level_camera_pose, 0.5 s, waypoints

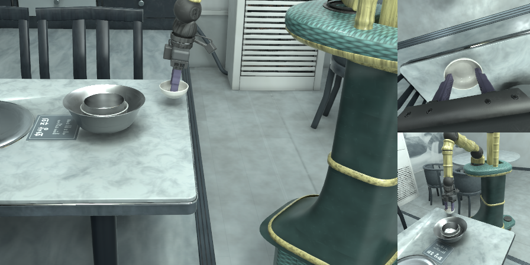R -53 592 1471, -15 99 -1, 5 0 -100, 52. Camera 649, 1 45 89, 100 -3 0
R487648618485599499505500400052

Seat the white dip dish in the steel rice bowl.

R472630603485599498514500401054
